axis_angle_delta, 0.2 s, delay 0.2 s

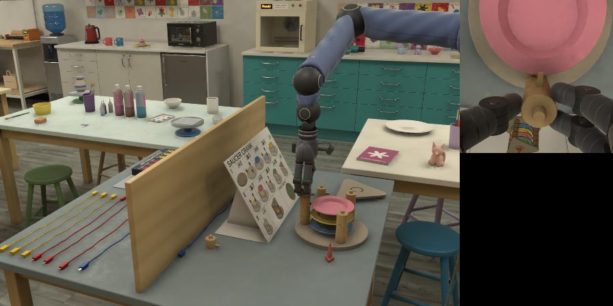R 646 -65 149, 0 0 -100, 0 100 0, 25, tips 0 -25 176, 15 23 178, -15 23 178. Base. Camera 311 1338 786, 37 -86 -34, -92 -39 -2

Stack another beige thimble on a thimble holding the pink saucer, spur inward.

position: 0.0 0.0 1.1; gripper: 4.8; thumb: 0.0 -1.4 0.0; index: 0.0 1.4 0.0; middle: 0.0 1.4 0.0
base: 0.0 0.0 0.0
